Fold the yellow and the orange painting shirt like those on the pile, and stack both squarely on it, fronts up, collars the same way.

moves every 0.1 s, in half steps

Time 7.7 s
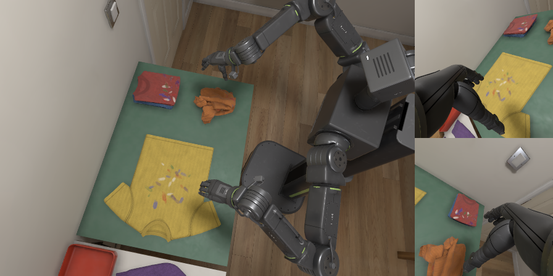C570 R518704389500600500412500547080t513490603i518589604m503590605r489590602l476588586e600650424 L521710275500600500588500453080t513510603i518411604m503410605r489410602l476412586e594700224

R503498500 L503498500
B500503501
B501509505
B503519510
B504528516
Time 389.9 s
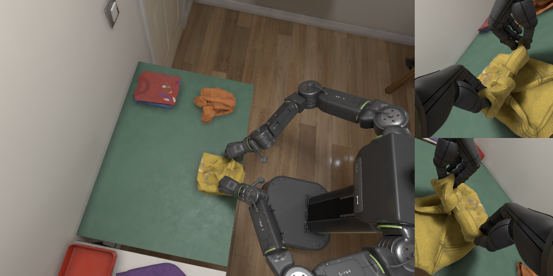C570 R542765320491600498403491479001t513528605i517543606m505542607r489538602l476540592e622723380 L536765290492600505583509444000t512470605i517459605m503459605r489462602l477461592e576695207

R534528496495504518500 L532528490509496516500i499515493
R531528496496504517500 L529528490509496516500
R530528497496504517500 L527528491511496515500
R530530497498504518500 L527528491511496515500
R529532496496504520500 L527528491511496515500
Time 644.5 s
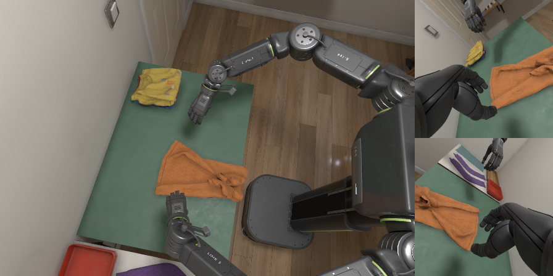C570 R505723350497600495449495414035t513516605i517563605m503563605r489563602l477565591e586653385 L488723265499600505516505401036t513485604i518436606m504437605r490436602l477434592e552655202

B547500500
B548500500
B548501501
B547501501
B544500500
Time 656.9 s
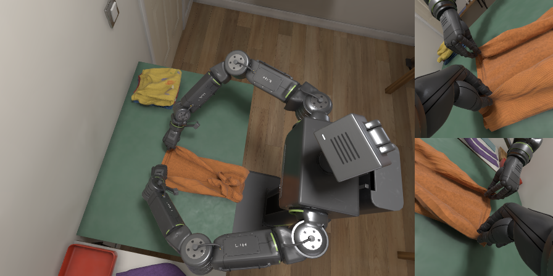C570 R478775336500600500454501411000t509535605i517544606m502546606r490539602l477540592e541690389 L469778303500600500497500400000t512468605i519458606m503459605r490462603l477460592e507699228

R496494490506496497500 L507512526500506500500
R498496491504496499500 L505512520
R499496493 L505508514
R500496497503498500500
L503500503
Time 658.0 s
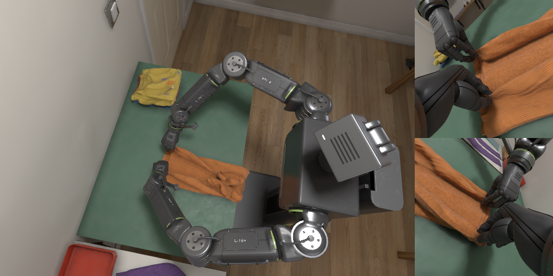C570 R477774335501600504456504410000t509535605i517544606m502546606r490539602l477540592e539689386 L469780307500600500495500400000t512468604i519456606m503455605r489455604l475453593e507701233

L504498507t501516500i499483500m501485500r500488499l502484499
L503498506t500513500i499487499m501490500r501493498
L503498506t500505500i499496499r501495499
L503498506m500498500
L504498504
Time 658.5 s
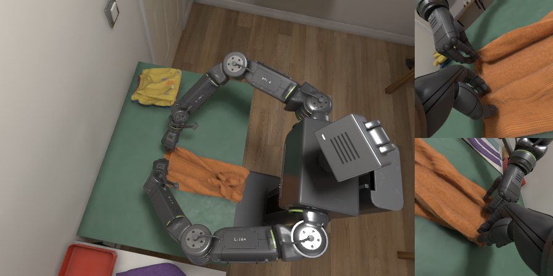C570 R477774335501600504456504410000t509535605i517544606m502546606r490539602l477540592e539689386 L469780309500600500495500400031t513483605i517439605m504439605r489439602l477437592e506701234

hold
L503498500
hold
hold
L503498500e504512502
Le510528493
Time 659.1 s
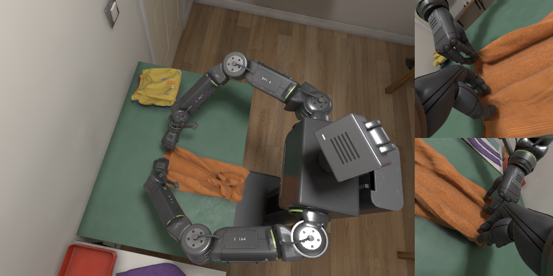C570 R477774335501600504456504410000t509535605i517544606m502546606r490539602l477540592e539689386 L470779310500600500495500400031t513482605i517439605m504439605r490439603l477437592e507702234

Le513546493
Le517556492
Le522558494
Le524560497
Le525558501
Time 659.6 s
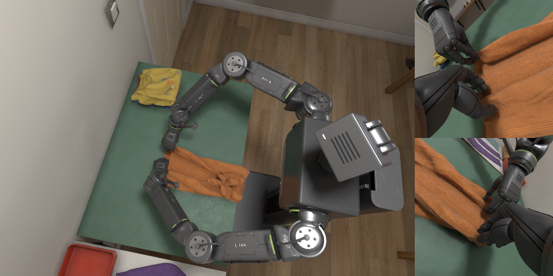C570 R477774335501600504456504410000t509535605i517544606m502546606r490539602l477540592e539689386 L470779310500600500495500400031t513482605i517439605m504439605r490439603l477437592e510712232

L502494496
R503498497 L502488496500498500500e510522499
R502498496500498500500 L500478494500496500500
R500496494501498499500 L500472494500494500500
R500496494501498499500 L499466490500492500500
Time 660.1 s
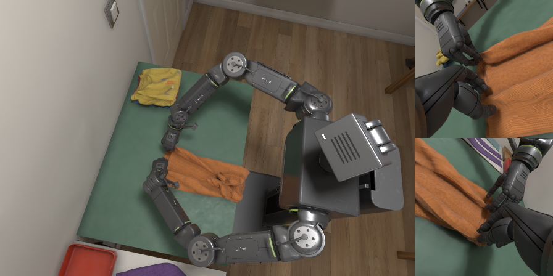C570 R477774335502600504457504410000t509535605i517544606m502546606r490539602l477540592e539689386 L469776309500600500497500400031t513482605i517439605m504439605r490439603l477437592e512716230

R499496493501498499500 L499466490500490500500
R498498491503496500500 L499468484500486500500
R498498489504496499500 L497470479500482500500
R495498483504494499500 L494474470500478500500
R493498477506492497500 L490474463500474500500
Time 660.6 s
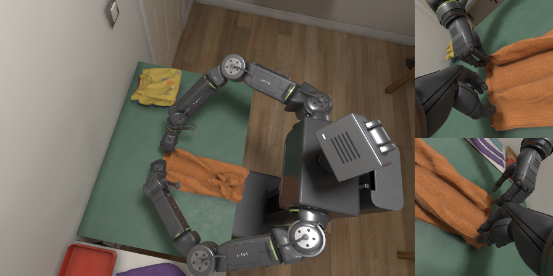C570 R476774332503600506460507409000t509535605i517544606m502546606r490539602l477540592e537689384 L468770305500600500509500400031t513482605i517439605m504439605r490439603l477437592e512713224

R491500473506490497500 L489476456500470500500
R490500471506490497500 L488478454500468500500
R490500471506490497500 L488482454500466500500
R490500471507490499500 L489486458500468500500
R493502474507490499500 L492492467500468500500
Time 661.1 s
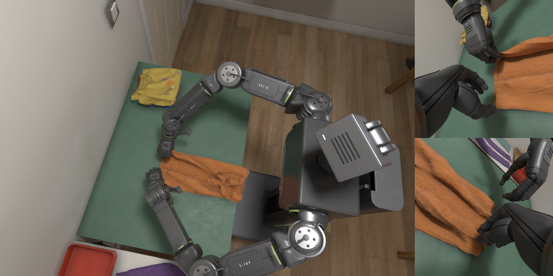C570 R474774327504599511467512406000t509535605i517544606m502546606r490539602l477540592e533690377 L465766295500600500533500405031t513482605i517439605m504439605r490439603l477437592e513710214

R493506474506492500500 L494496476500470500500e523534481
R494510476504492499500 L495496480501468501500e548598505
R494514476504492499500 L494498478500466500500e568634527
R495516474504492499500 L491500473499466501500e573632544
R495516477506494500500 L491504473499468501500e564606552
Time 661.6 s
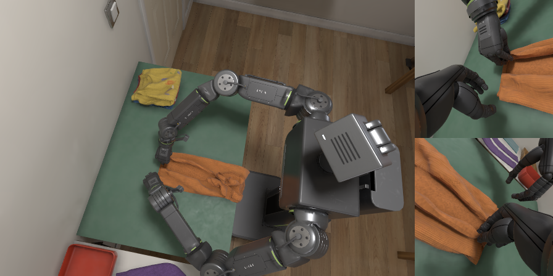C570 R472777321504599515472515405000t509535605i517544606m502546606r490539602l477540592e530692370 L463765291500600501553501415031t513482605i517439605m504439605r490439603l477437592e523727215

R495514483506496500500 L494504478499472501500e549576547
R499510487 L498502486499480499500e534550540
R500506492 L502500493499488499500e519528526
R502502496500498500500 L503500497
hold
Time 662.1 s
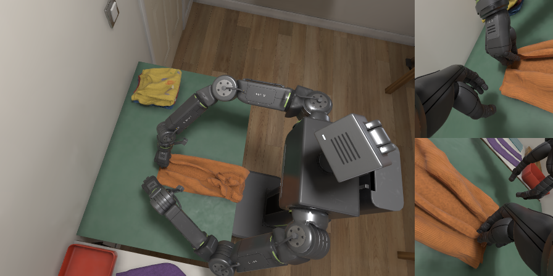C570 R471779319504598517474517405000t509535605i517544606m502546606r490539602l477540592e529694365 L463766288500600500563500422031t513482605i517439605m504439605r490439603l477437592e530738221

hold
hold
hold
hold
R501498501
hold
R501498501
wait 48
R501498499
R502498496499500501500t506521492i500489496m502494497r499503500l499503501
R500498492497500500500t504503498i501502499m501504499r499512501l498512501
R500500492t503485500i500514500m501511499r499519501l499522501
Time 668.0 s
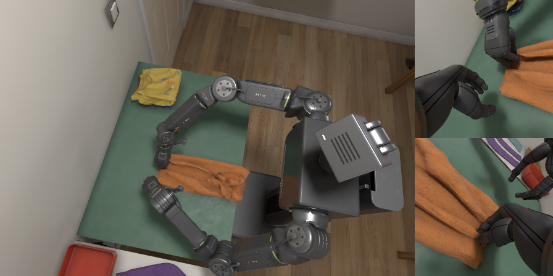C570 R471779319504599516474517405000t509535605i518544606m503547606r489542602l475544593e529695365 L463766288500600500563500422031t513482605i517439605m504439605r490439603l477437592e530738221

R499500490497500500500t503482500i500517500m501515500r499520501l500517500
R502500490496500501500t503480499i499517499m501513500r501512499
R502498490t501490499i500508499m500506500r501506499l502505499
R502498490i500502499
R502498493499500501500l501503499
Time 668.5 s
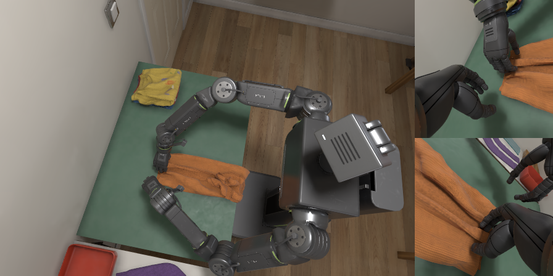C570 R470779317504599514474515404033t513517604i518562605m503562606r489561602l477562592e529696364 L463766288500600500563500422031t513482605i517439605m504439605r490439603l477437592e530738221

R502500496r500501500
Rt500501500
hold
hold
hold
Re508520506
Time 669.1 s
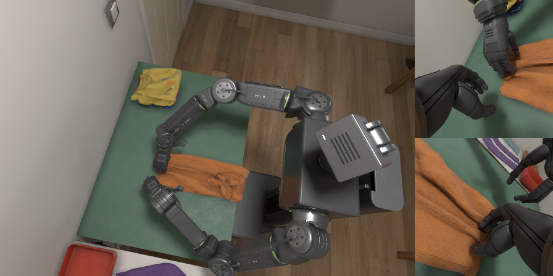C570 R470779316504599514474514404032t513517604i518562605m503562606r489562602l477564592e529696364 L463766288500600500563500422031t513482605i517439605m504439605r490439603l477437592e530738221

Re512538510
Re518550514
Re519556512
Re521558508
Re521560502
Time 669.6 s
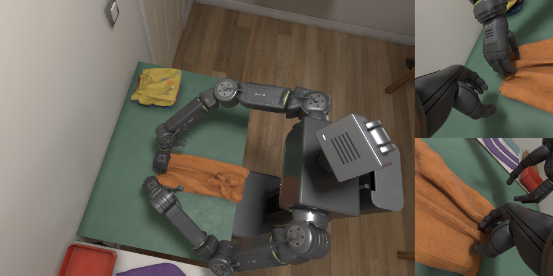C570 R470779316504599513474514404032t513517604i518562605m503562606r489562602l477564592e532705367 L463766288500600500563500422031t513482605i517439605m504439605r490439603l477437592e530738221

Re523560495
R503498500e519554491
R502498496499502501500e512536489
R499498487496502501500
R498496480494502503500
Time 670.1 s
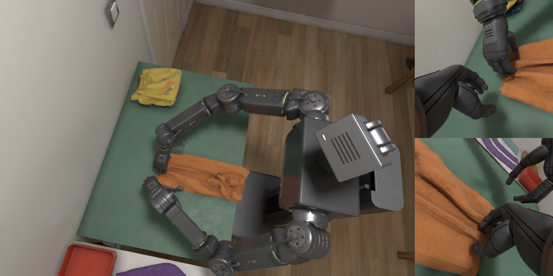C570 R470779315504599513474513404032t513517604i518562605m503562606r489562602l477564592e536715366 L463766288500600500563500422031t513482605i517439605m504439605r490439603l477437592e530738221

R498496477491502502500
R498494480491502502500
R498492486491502502500
R499486493490504504500
R500480497490506504500
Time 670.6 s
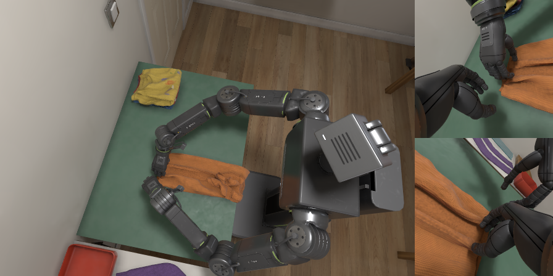C570 R469778311502600507472507404032t513517604i518562605m503562606r489562602l477564592e536716365 L463766288500600500563500422031t513482605i517439605m504439605r490439603l477437592e530738221

R501472501490508504500
R503466503491510502500
R503464506494510503500
R502466509496512501500
R502468514496516501500
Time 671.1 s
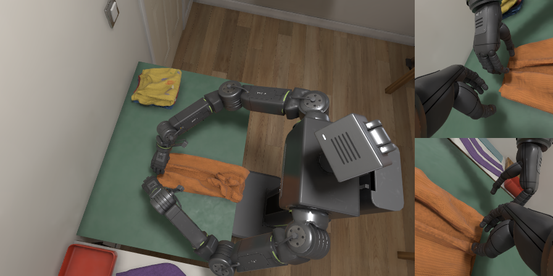C570 R469772312500600501465501406032t513517604i518562605m503562606r489562602l477564592e537714371 L463766288500600500563500422031t513482605i517439605m504439605r490439603l477437592e530738221

R503472524499522501500
R504472534499526501500
R507476546500530500500
R508478553500534500500
R509482554500536500500
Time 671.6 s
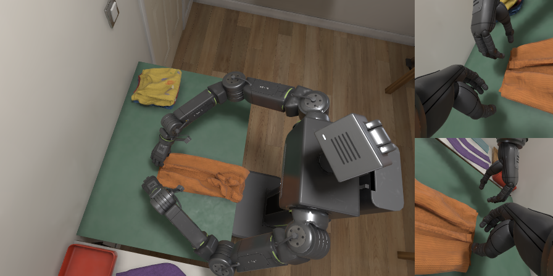C570 R469766319500600500448500415032t513517604i518562605m503562606r489562602l477564592e541711380 L463766288500600500563500422031t513482605i517439605m504439605r490439603l477437592e530738221

R508484550500538500500
R507488543499536499500e526506531
R506492530500534500500e538562503
R505494526500536500500e554622464
R503498530501540501500e561650430
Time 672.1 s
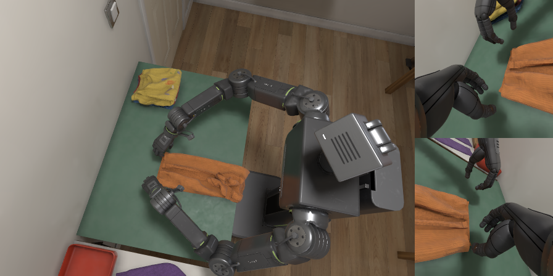C570 R470764327500600500428499431032t513517604i518562605m503562606r489562602l477564592e549719384 L463766288500600500563500422031t513482605i517439605m504439605r490439603l477437592e530738221

R505502538500544500500e560638412
R505506538501544499500e549610409
R507506531501538499500e536578415
R506504522501528499500e523552433
R505502512501518499500e513530452
